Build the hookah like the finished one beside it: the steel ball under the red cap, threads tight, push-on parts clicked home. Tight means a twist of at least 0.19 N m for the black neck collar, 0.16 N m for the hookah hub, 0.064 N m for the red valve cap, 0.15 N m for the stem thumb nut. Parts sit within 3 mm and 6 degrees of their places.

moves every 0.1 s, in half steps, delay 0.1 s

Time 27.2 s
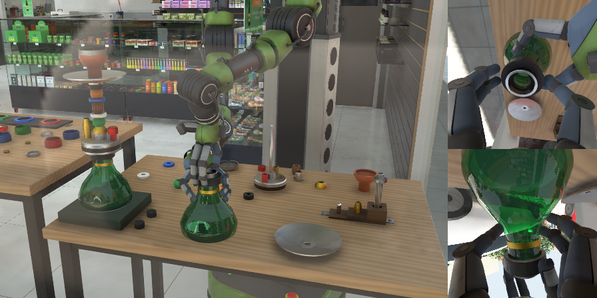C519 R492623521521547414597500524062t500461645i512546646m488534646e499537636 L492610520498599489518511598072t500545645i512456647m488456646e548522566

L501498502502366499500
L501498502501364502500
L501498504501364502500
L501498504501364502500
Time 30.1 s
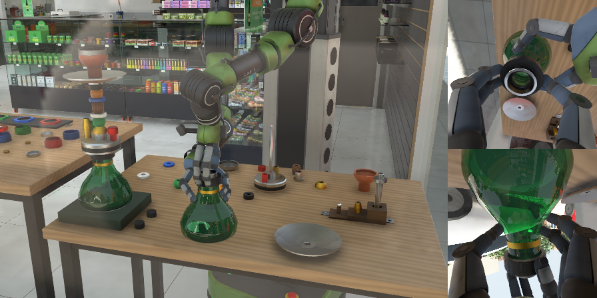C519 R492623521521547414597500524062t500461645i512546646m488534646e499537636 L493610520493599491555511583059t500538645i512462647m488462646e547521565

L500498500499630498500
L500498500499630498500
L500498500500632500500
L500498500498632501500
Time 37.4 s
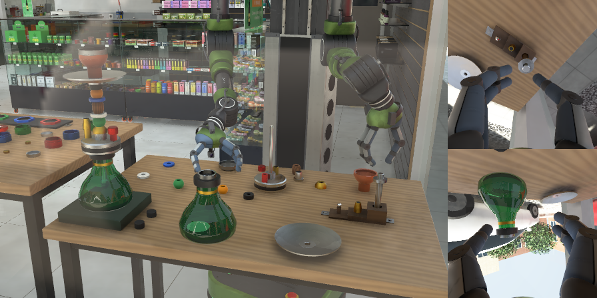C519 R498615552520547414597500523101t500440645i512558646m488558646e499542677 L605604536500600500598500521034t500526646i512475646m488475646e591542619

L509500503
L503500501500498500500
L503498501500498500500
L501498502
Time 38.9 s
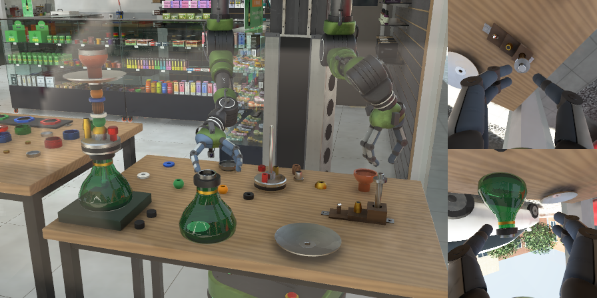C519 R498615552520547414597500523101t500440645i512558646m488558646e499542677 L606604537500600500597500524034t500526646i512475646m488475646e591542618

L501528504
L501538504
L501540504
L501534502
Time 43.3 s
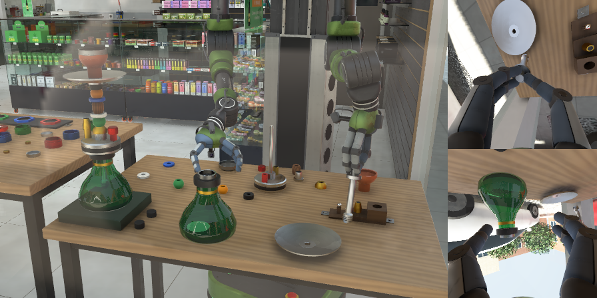C519 R498615552520547414597500523101t500440645i512558646m488558646e499542677 L575601505483593468551536578003t500510644i512490646m488488647e589542595

L398506473496424518500
L396498484499422517500
L392480494501422516500
L390462499504424513500
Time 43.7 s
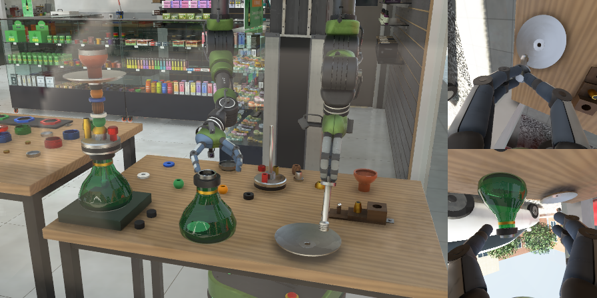C519 R498615552520547414597500523101t500440645i512558646m488558646e499542677 L559601502490592462514539591003t500510645i512490646m488488647e586541590

L387442502506426511500
L386426504507428508500
L386418506509430508500
L386414506509430508500
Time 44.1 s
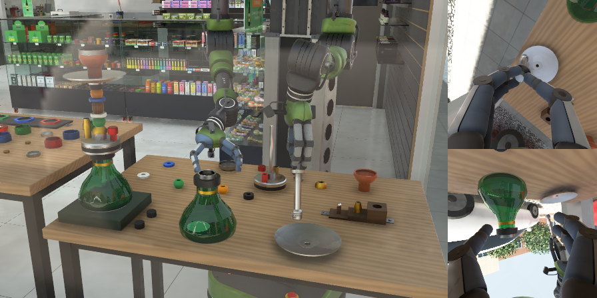C519 R498615552520547414597500523101t500440645i512558646m488558646e499542677 L540590502502593463472536589003t500510645i512490646m488488647e581540585

L387416508509432509500
L386420513511434509500
L386428523514442510500
L386440536521452512500
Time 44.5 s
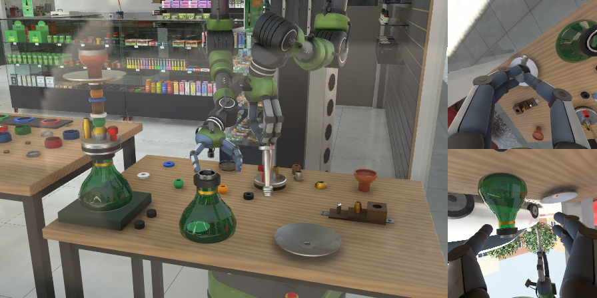C519 R498615552520547414597500523101t500440645i512558646m488558646e498542677 L521577504510595472439528574003t500510645i512490646m488488647e572536578

L386456551526462515500
L389468560530472515500
L397476564530478515500
R501498502 L410482559528484516500t500488494m500515493
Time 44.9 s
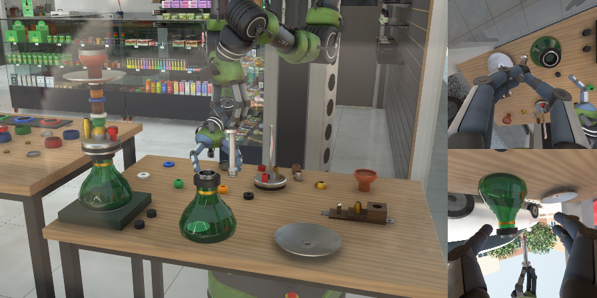C519 R498615552520547414597500523101t500440645i512558646m488558646e498542677 L499570514506599491423510563003t500510645i512490646m488488647e564533574

L434488547521488512500
L458492531514492510500
L477494518
hold
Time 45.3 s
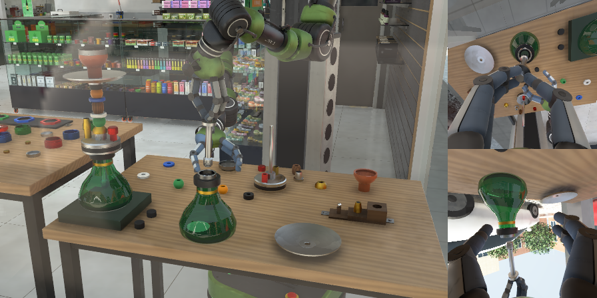C519 R498615552520547414597500523101t500440645i512558646m488558646e498542677 L492569520501600499420501560003t500510644i512491646m488489646e561532573

L496496506
L499498503501500502500
hold
hold
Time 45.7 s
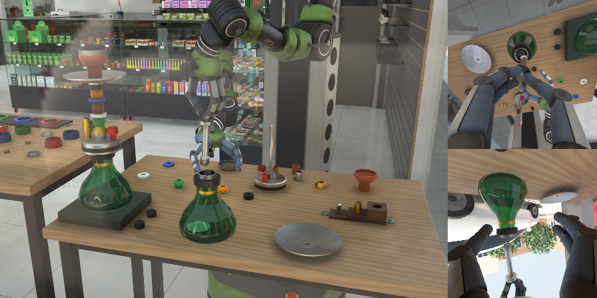C519 R498615552520547414597500523101t500440645i512558646m488558646e498542677 L491569520500600500420500560003t500510644i512491646m488489646e561532573

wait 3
L503498501
hold
hold
L501500502497500497500
L500502500496498493500
L498510501492498490500
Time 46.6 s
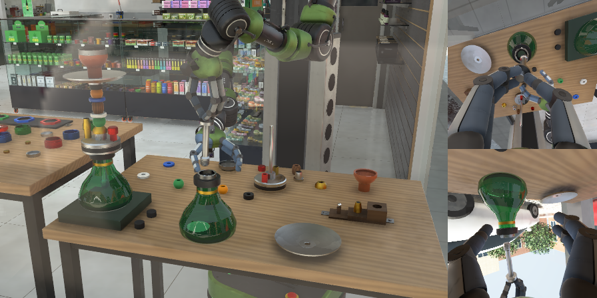C519 R498615552520547414597500523101t500440645i512558646m488558646e498542677 L491569520501600499420502560003t500510644i512491646m488489646e561532573

L498520501492500490500
L498530501493500492500
L499538503
L501548502
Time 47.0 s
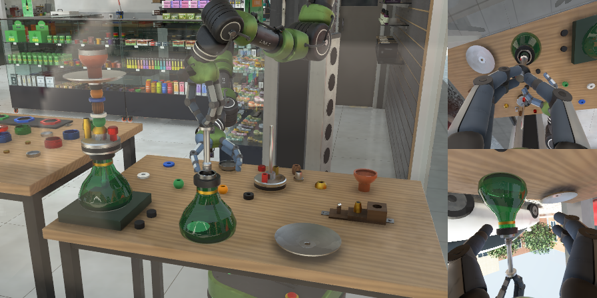C519 R498615552520547414597500523101t500440645i512558646m488558646e498542677 L491575520507600495420508559003t500510644i512491646m488489646e560532574

L503562501
L503576501
L503590503
L501594504
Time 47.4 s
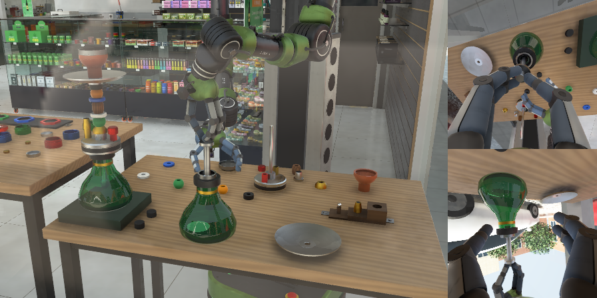C519 R498615552520547414597500523101t500440645i512558646m488558646e498542677 L491588520507600495420508559003t500510644i512491646m488489646e561532575

L501590504
L501574502
L503554501
L503534501
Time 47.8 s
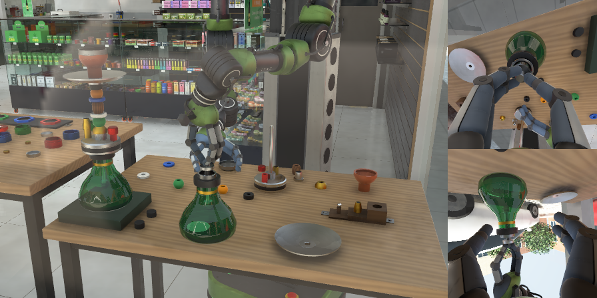C519 R498615552520547414597500523101t500440645i512558646m488558646e498542677 L491600520507600495420508559003t500510644i512491646m488489646e560532574

L503518501
hold
hold
L501498502
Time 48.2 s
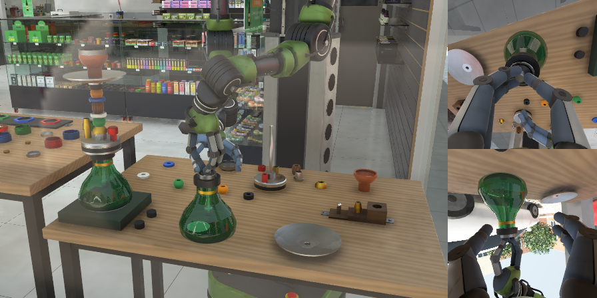C519 R498615552520547414597500523101t500440645i512558646m488558646e498542677 L491603520507600495420508559003t500510644i512491646m488489646e560532574

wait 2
Lt500494498i500505498m500508497
L501498502500498500500t500499500i500501500m500501500
L503492501t500501500i500498500m500498500
L506482504t500502500i500497500m500497500
L517472513502496499500t500503500i500496500m500496500
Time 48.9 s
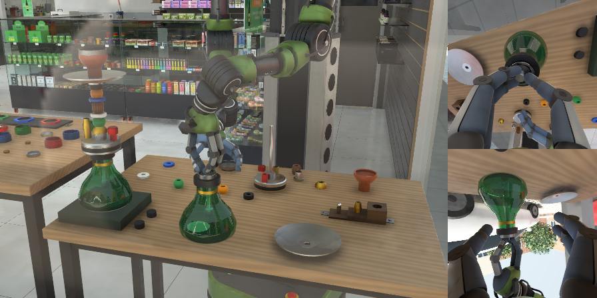C519 R498615552520547414597500523101t500440645i512558646m488558646e498542677 L491602520507600495419508558007t500512645i512489646m488487647e560532575

L532468525506490498500t500508500i500491500m500492500
L556472542509482497500t500518500i500482500m500485500
L576478559511474496500t500524500i500476500m500478500
L594486574513468496500t500527500i500473500m500474500
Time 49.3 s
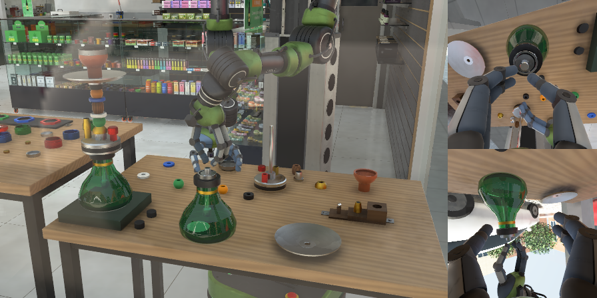C519 R498615552520547414597500523101t500440645i512558646m488558646e498542677 L497597524508600499416507553030t500524645i512478646m488477647e568536581

L603490582515464495500t500527500i500472500m500472500
L608494584518462496500t500528500i500472500m500471499
L611496585518460498500t500528500i500472500m500474500
L610496584518460498500t500520500i500481500m500478499
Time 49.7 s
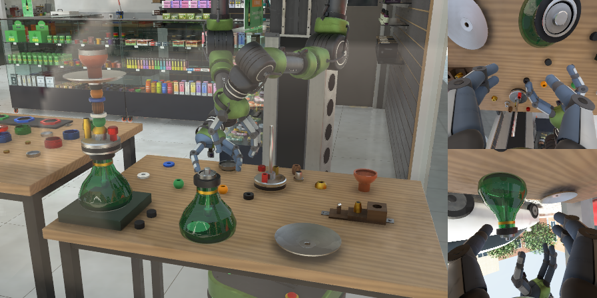C519 R498615552520547414597500523101t500440645i512558646m488558646e499542677 L517596540509599511405505532105t500562646i512440647m488439647e582542596

L610496584518460498500t500513499i500486499
L604500585519462500500
L597508588519462500500
L578524588517466501500t500501500
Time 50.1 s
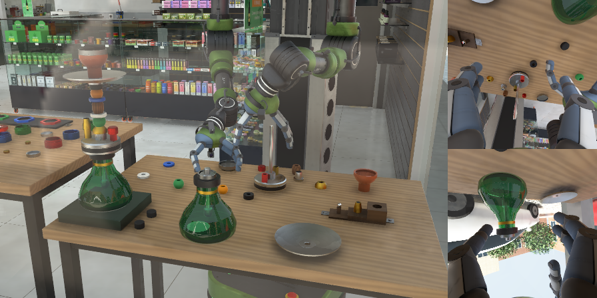C519 R498615552520547414597500523101t500440645i512558646m488558646e499542677 L533596552505597522401502512126t500574645i512426646m488426646e595543613

L557542589517470501500
L530564589515474501500
L511582591515476501500
L497594594516476503500
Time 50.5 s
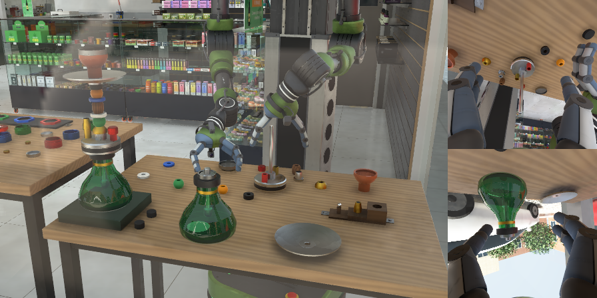C519 R498615552520547414597500523101t500440645i512558646m488558646e499542677 L542603567499595532400501494126t500575645i512426646m488426646e602540626

L495598592516478503500
L495592586514480504500
L496582575511482503500
L497560556508486504500
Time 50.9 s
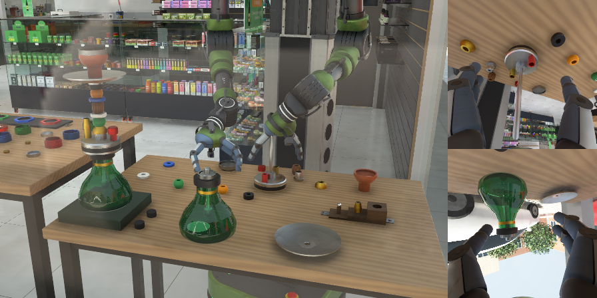C519 R498615552520547414597500523101t500440645i512558646m488558646e499542677 L540619583494591540402501482126t500575645i512426646m488426646e607538630

L499540536505490503500
L500520519
L499510511
hold
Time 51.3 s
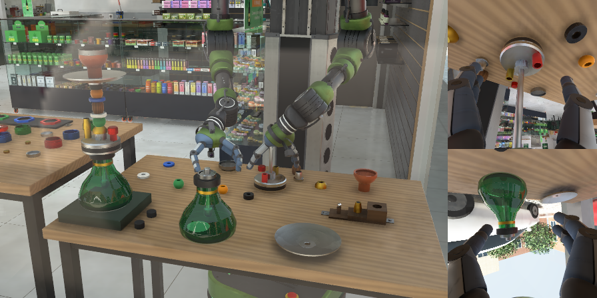C519 R498615552520547414597500523101t500440645i512558646m488558646e499542677 L540626589490590542403501477126t500575645i512426646m488426646e609538631

L499502504
hold
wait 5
L498500501
hold
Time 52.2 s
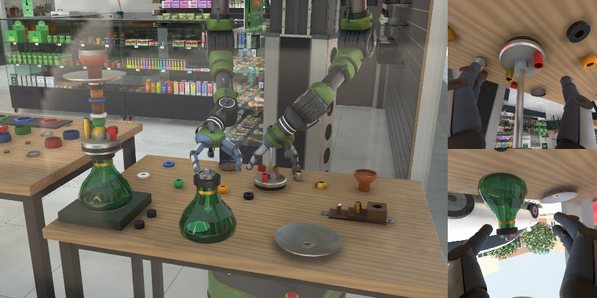C519 R498615552520547414597500523101t500440645i512558646m488558646e499542677 L540627589490590542403501477126t500575645i512426646m488426646e609538631

hold
hold
L500504506t500495500i500505500m500505500
L500510513501500502500t500494502i500505502m500505502
L499524522t500479506i500517505m500516505
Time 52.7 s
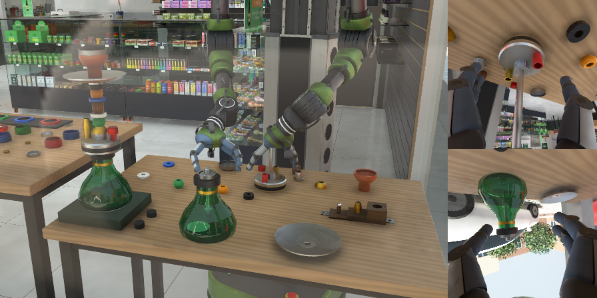C519 R498615552520547414597500523101t500440645i512558646m488558646e499542677 L540628590490590543403500477123t500570646i512430647m488430647e610538631

L496538525t500496501i500504501m500503501
L497552522t500481503i500515503m500515503
L496558518t500509496i500494497m500494497
L497556511500498500500t500495500i500503500m500503500
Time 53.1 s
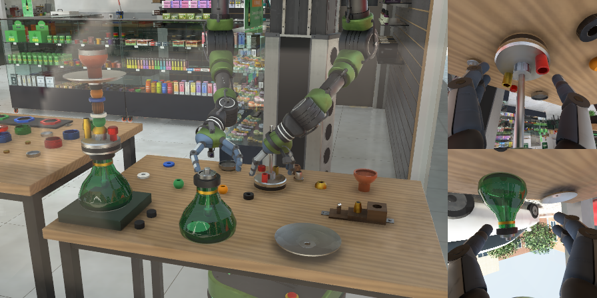C519 R498615552520547414597500523101t500440645i512558646m488558646e499542677 L539637594490590543403500477105t500560649i512438649m488438649e610538628

L498548507t500512496i500491497m500491497
L501534502
L500520500
Lt500504499
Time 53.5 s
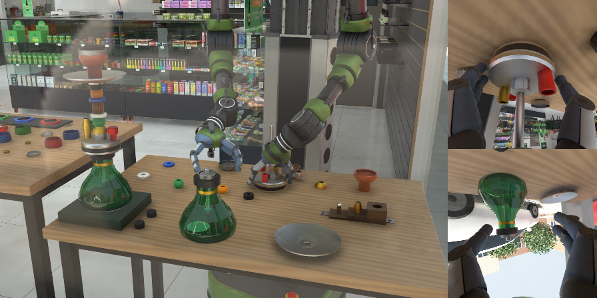C519 R498615552520547414597500523101t500440645i512558646m488558646e499542677 L539642594489590543403500476118t500568646i512433647m488432647e608539625

L501504502
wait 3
Lt500495500i500504500m500504500
hold
Li500504500
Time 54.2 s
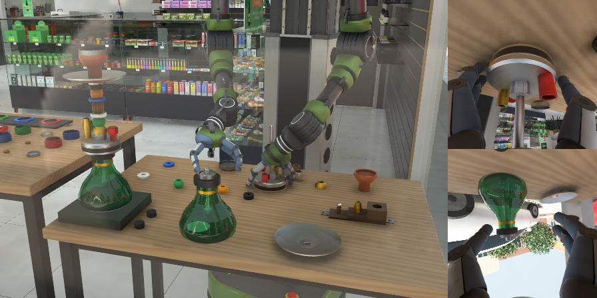C519 R498615552520547414597500523101t500440645i512558646m488558646e499542677 L539643594489590543403500476116t500567646i512434647m488434647e607539625

Lt500496500i500504500m500503500
Lt500496500i500504500m500503500
Lt500496500i500504500m500503500
Lt500496500i500504500m500503500
Lt500496500i500504500m500503500
Lt500496500i500504500m500503500
Lt500496500i500504500m500503500
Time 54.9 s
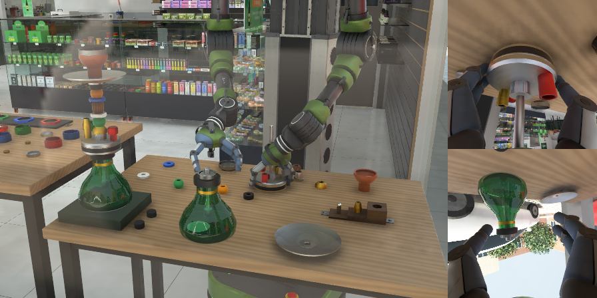C519 R498615552520547414597500523101t500440645i512558646m488558646e499542677 L539643594489590543403500476096t500556646i512443647m488442647e607539625

Lt500501500i500499500m500503500
Lm500499500
Lt500493501i500505501m500503501
Lt500484501i500512501m500509501
Lt500479500i500516501m500515501
hold
Lt500481500i500516501m500515501
hold
Lt500482500
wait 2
R496498493 L501494502
R489498485 L500486500501502502500
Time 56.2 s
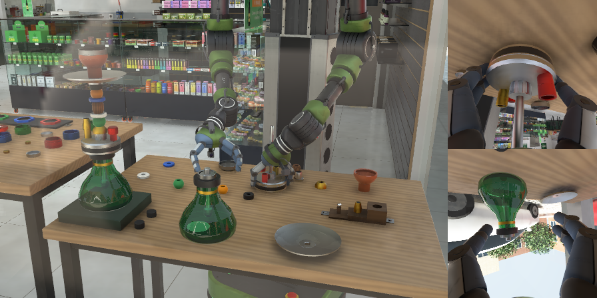C519 R498615552520547414597500523101t500440645i512558646m488558646e499542677 L539643594490590543403500476095t500555646i512443647m488442647e607539625

R476498466 L501474496500508500500
R467500452 L495460485497516499500
R458498438 L491450472494532494500
R456500439 L485438456492548490500
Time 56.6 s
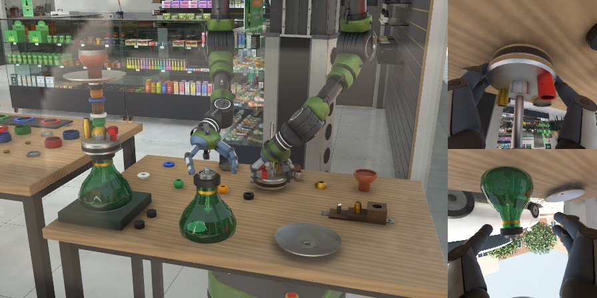C519 R492614543520547414597500523101t500440645i512558646m488558646e499543670 L538637591496591542401502488095t500555646i512443647m488442647e607540625

R464500449 L480436441489564487500
R473500465 L478438434487574485500
R485498482 L477442430483580487500
R494498494 L477444430481582487500
